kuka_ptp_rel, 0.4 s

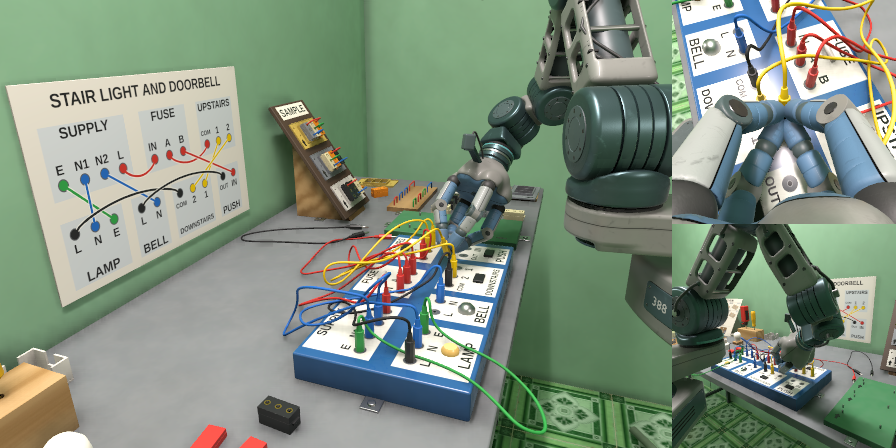R joints 31 76 34 124 -51 53 27, 332 -280 85, 62 44 -65, 4 -84 -54, 2, tips 0 -12 159, 13 0 159, 0 9 157, -8 0 158. Torso joints 573. Base. Camera 651 449 396, -16 -93 -33, -98 18 -5

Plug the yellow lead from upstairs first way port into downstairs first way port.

PTP_REL {A1 -0.63, A2 2.05, A3 -0.33, A4 1.81, A5 2.15, A6 0.06, A7 -3.31}
GRIP(0.0)
SET_thumb({thumb_x 0.0, thumb_y -3.2, thumb_z 2.4})
SET_index({index_x 5.1, index_y 0.0, index_z 4.5})
SET_middle({middle_x 0.0, middle_y 5.5, middle_z 4.7})
SET_ring({ring_x -5.6, ring_y 0.0, ring_z 4.8})
